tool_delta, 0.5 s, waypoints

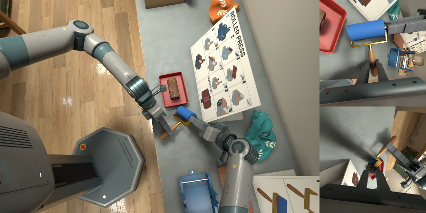R 112 784 158, -45 71 54, -80 -59 10, 24. L -2 837 119, 45 71 -55, 45 -71 -54, 23. Base. Camera 890, -5 96 27, 100 5 0

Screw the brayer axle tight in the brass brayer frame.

R500500500499499641476 L500500499500501501477 B500500500
